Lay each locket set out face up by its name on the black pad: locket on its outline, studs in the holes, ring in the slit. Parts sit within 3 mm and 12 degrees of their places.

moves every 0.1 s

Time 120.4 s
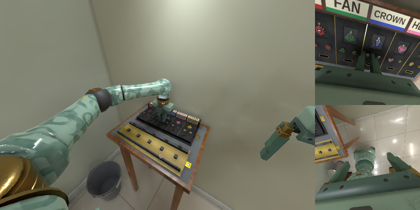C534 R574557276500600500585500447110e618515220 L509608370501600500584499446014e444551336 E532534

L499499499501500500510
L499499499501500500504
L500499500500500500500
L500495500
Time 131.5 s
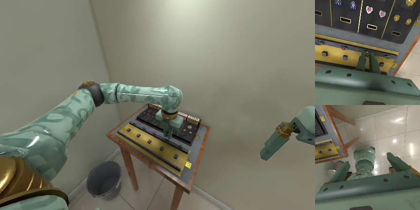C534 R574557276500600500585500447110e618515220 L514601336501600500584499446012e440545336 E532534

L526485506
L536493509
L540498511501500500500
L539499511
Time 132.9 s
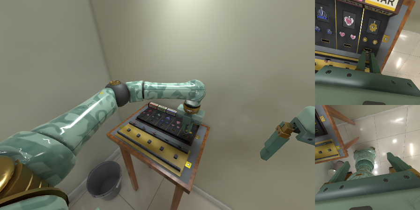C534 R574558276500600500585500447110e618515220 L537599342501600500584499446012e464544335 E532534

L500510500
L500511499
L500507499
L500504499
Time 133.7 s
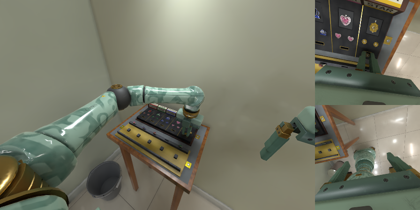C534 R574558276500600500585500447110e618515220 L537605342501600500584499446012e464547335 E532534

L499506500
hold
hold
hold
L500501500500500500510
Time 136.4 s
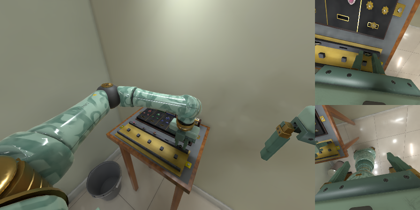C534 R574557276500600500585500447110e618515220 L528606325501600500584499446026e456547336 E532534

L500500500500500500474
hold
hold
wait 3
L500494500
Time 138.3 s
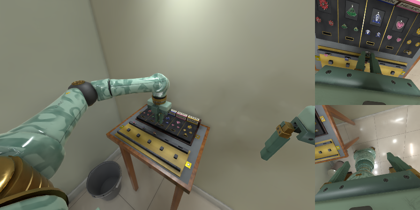C534 R574557276500600500585500447110e618515220 L502597359501600499584499446014e432544335 E532534

L475500532
L481501524
L486501517
L492502509
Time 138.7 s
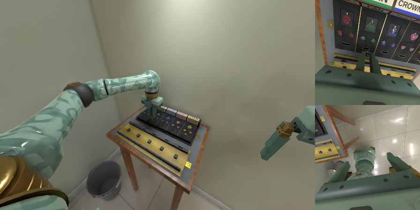C534 R574557276500600500585500447110e618515220 L493598370501600500584499446014e429545334 E532534

L497502503
hold
L501500499
hold
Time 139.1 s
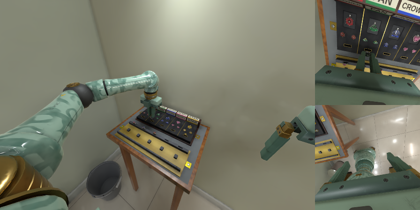C534 R574557276500600500585500447110e618515220 L492599371501600500584499446014e429545334 E532534

hold
hold
L500505499
L500510499
L500511499
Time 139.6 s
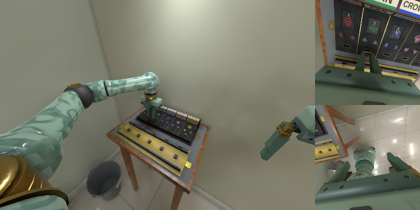C534 R574557276500600500585500447110e618515220 L493601370501600500584499446014e429546334 E532534

L500507500
L500504500
L500504500
L500506499
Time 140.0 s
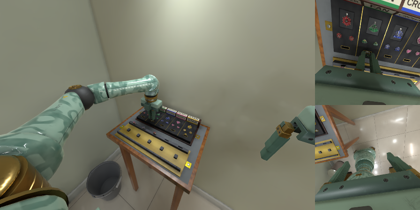C534 R574557276500600500585500447110e618515220 L493603371501600500584499446014e429548334 E532534

L499508499
L499510500
L500506500
hold
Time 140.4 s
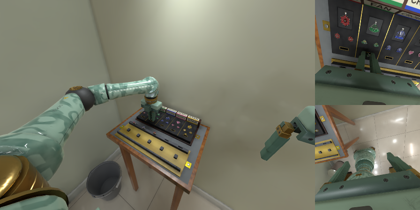C534 R574557276500600500585500447110e618515220 L493605371501600500584499446014e429549334 E532534

hold
hold
L500501499500500500510
L500499499500500500506
L500495499
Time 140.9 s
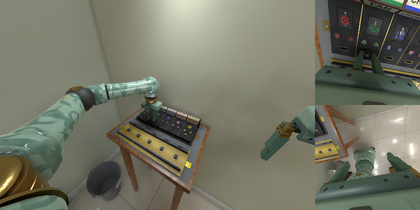C534 R574557276500600500585500447110e618515220 L493606370501600500584499446022e429549334 E532534

L499490499500500500504
L495489493
L490490486
L485493478
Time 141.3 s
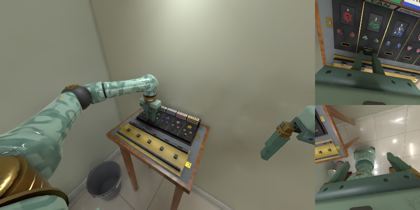C534 R574557276500600500585500447110e618515220 L491602368501600500584500446026e426547333 E532534

L481497473
L481500472
L484502475
L489504483
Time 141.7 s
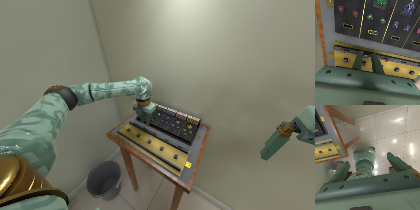C534 R574557276500600500585500447110e618515220 L484601357501600501584500446026e416546329 E532534

L494504491
L498503497
hold
hold
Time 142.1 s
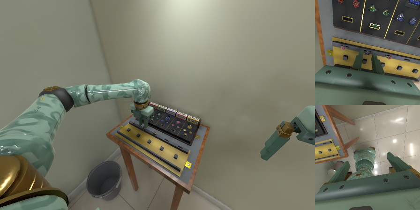C534 R574557276500600500585500447110e618515220 L482603355501600500584500446026e414546328 E532534

hold
hold
L500503500
L500506500
L500507499
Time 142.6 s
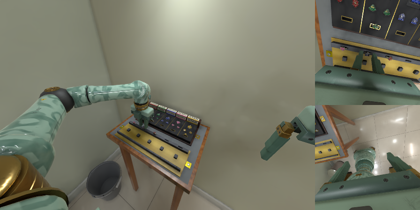C534 R574557276500600500585500447110e618515220 L482604355501600500584500446026e414547328 E532534

L500505499
L500503500
L500502500
hold
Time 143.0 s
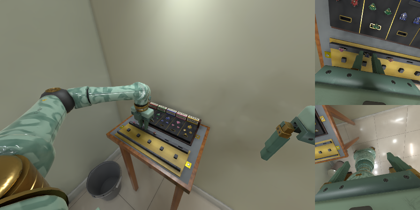C534 R574557276500600500585500447110e618515220 L482606355501600500584500446026e414548328 E532534

hold
L500499499500500500474
hold
hold
L500500500
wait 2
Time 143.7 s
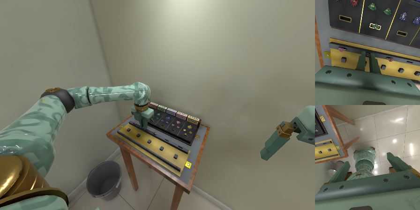C534 R574557276500600500585500447110e618515220 L482606355501600500584500446013e414548328 E532534

L500494500
L501487500
L506480501
L513479503
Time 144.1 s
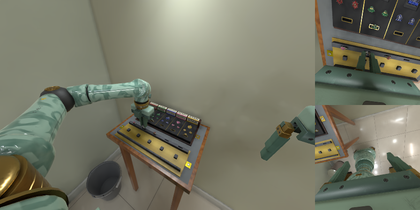C534 R574557276500600500585500447110e618515220 L483601355501600500584499446013e415546329 E532534

L526485506
L537493508
L542498510
L541500510
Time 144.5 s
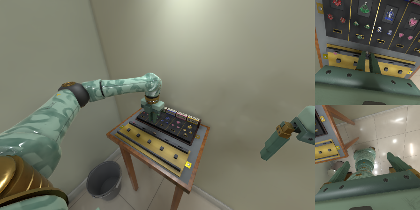C534 R574557276500600500585500447110e618515220 L497597358500600500584500446013e428544334 E532534

L532500507
L523501505
L512502503
L504503501
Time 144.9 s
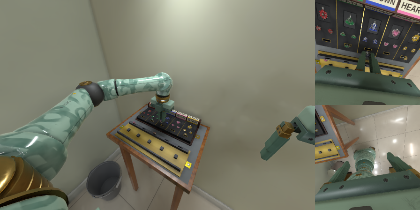C534 R574557276500600500585500447110e618515220 L507598361500600500584500446013e439545336 E532534

hold
hold
hold
hold
hold
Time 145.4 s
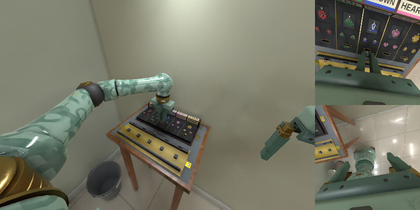C534 R574557276500600500585500447110e618515220 L508599361501600500584499446013e439545336 E532534

L500505499
L500510500
L500510500
L499507500
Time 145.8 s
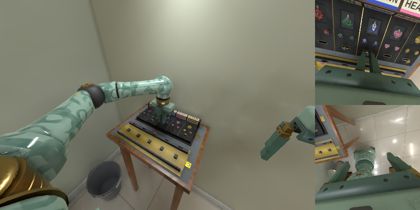C534 R574557276500600500585500447110e618515220 L508602361501600500584499446013e439547336 E532534

L499505499
L500504499
L500505500
L500508500
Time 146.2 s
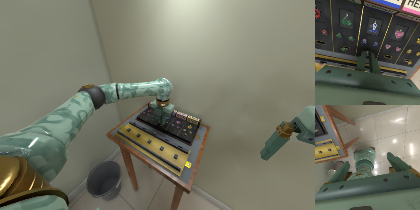C534 R574557276500600500585500447110e618515220 L508604361501600500584499446013e439548336 E532534

L500508500
L500506500
hold
hold
hold
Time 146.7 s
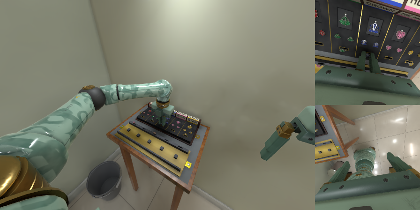C534 R574557276500600500585500447110e618515220 L508605361501600500584499446013e439549336 E532534

L499501500500500499510
L499499500500500499506
L499495500
L499490498500500500505
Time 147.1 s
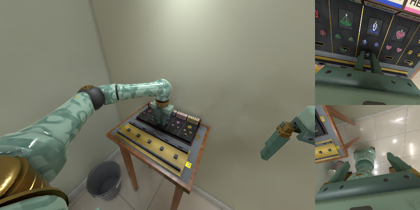C534 R574557276500600500585500447110e618515220 L507604361502600500584499446019e438548336 E532534

L496489492
L491490485
L486493477
L482497472
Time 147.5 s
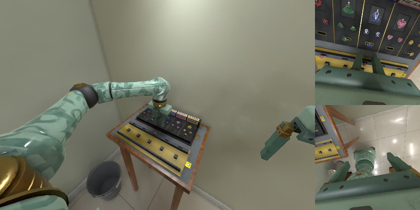C534 R574557276500600500585500447110e618515220 L503601354502600500584499446026e433546335 E532534

L482500472
L484502475
L490504483
L494505491
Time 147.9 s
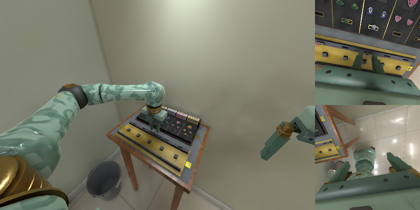C534 R574557276500600500585500447110e618515220 L498602345502600500584499446026e425546333 E532534

L498503497
hold
hold
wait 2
L500503499
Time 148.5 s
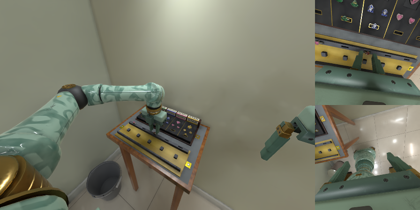C534 R574557276500600500585500447110e618515220 L497603345501600500584499446026e425546333 E532534

L500506499
L500507499
L500505500
L500503500
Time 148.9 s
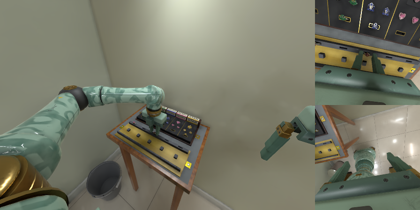C534 R574557276500600500585500447110e618515220 L497605345501600500584499446026e425548333 E532534

L499502500
hold
L500500499
L500499499500500501474
